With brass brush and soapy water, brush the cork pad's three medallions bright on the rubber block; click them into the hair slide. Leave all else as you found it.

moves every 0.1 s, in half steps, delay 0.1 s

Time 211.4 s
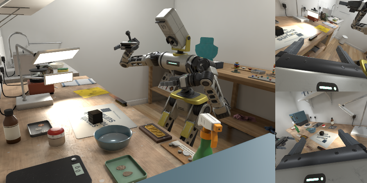C517 R478534605467511406406500533110e476571711 L538570533417519552553498585110e620614536

hold
R500496500 L500496500
R500484500e500484500 L500484500e500484500
R500468500e502466501 L500468500e500466500
R500454500e499456497 L500454500e501456498
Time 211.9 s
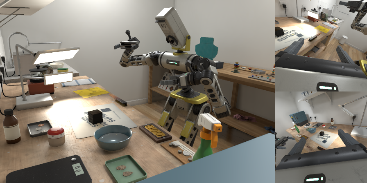C517 R478531605467511406406500533110e476568710 L538566533417519552553498585110e620611536

R500450500e495456493 L500450500e498454495
R500452500e495458493 L500452500e498456496
R500458500e498460499 L500458500e500460500
R500460500e500460500 L500460500e502460501
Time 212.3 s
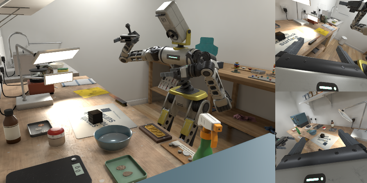C517 R478520605467511406406500533110e475559709 L538556533417519552553498585110e619601535

R500460500e500458500 L500460500e500460500
R500460500e500460500 L500462500e500460500
R500464500e501462503 L500464500e501462503
R500472500e506464510 L500472500e502466508
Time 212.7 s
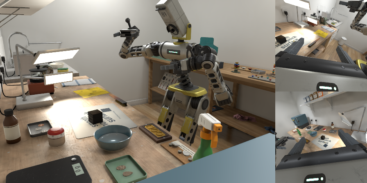C517 R478512605467511406406500533110e476550709 L538548533417519552553498585110e620592535

Re507476511 L500486500e502480508
hold
hold
hold
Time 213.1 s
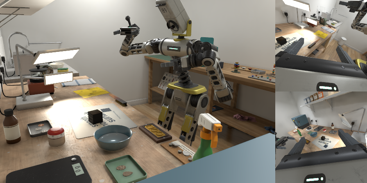C517 R478510605467511406406500533110e477547711 L538546533417519552553498585110e620590536

R500498500
E501500
E516506
E541515
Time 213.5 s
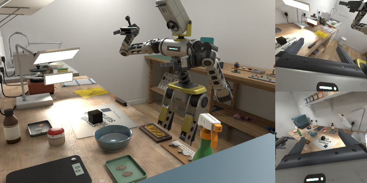C517 R478510605467511406406500533110e476547711 L538546533417519552553498585110e620590536

E564524
E571526
E555520
hold
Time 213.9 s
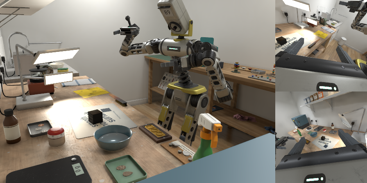C517 R478510605467511406406500533110e476547711 L538546533417519552553498585110e620590536

hold
hold
hold
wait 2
R495520480507494502495 L499506499499494493494
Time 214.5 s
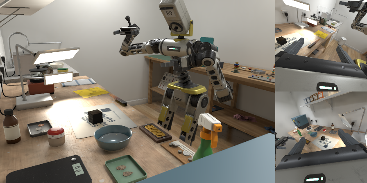C517 R478510605467511406406500533110e476547711 L538546533417519552553498585110e620590536

R491544460514490501487 L499512499499486484484
R489564443520486501500 L497518497498480477500
R491576439524482503491 L497522497499478474490
R495584440527480503500 L499522496500476473500
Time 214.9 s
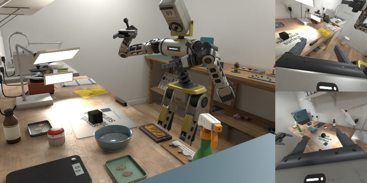C517 R476520595475521406403496524088e473552702 L538549532415530543543493590084e625587534

R503590446527480503492 L502520493500474473490
R514594455527480503500 L505520493499476472500
R518594463527480503491 L506518495499476472490
R513584464528480502500 L506512497497476473500
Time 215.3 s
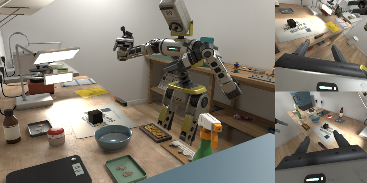C517 R478540584489540409401490508071e471557693 L538553531416548527523486596064e630580530

R508570464528480502491 L506508497497476473490
R501546465528480504500 L504508496499476472500
R498528467528480504492 L506506497499476472492
R496520471528480502500 L506506497500476473500e486452469
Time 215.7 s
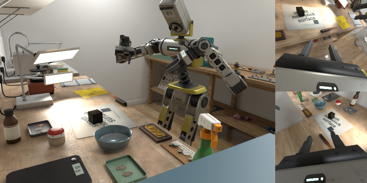C517 R479553576501558419401488490054e469557681 L539555531425565511502485599046e632569523

R494520473528480502496 L506508497500476473496
R491520475528480504500 L504508499500476473500
R491520478528480504500 L504508502499476472500
R488522481528480502500 L503510503499476472500e455464476
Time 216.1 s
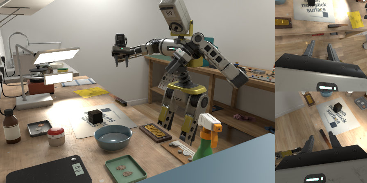C517 R478558571511574434404490473050e467553668 L541557530439579498481487597042e625561517

R485524484528480502500 L503510506500476473500e457462479
R482524486527478503500 L504510507500476473500e454464482
R482522489527480503500 L504510507497478473500e451466485
R484520491524484503500 L502510509497480476500e457468488
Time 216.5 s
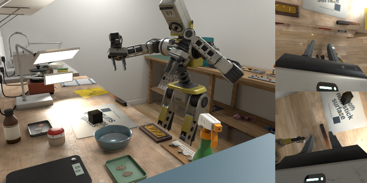C517 R474563567519586453410496456050e468547656 L541559532458590488462494592042e615553513

R486516494518486502500 L504508507500484482500e469472493
R493508498510492502500 L504504504501492489500e483486496
R497502500504498502500
R500500500 L499500501500500500500
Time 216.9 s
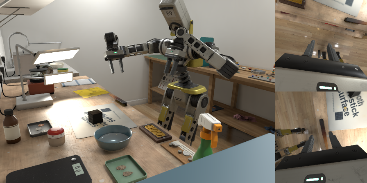C517 R472566566521591465414500448050e469545651 L542561533470594484453500588042e611549512

hold
R500504500
R500522497
R502544493
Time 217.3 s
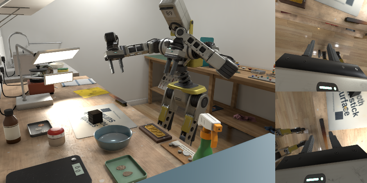C517 R472566566521591465414500448050e469546651 L542561533470594484453500588042e610549512

R505562490 L500500500
R506572489
R505578488
R505580488
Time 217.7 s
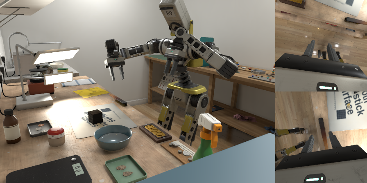C517 R473580564521591466414500448050e470553651 L542561533470594484453500588042e610549512

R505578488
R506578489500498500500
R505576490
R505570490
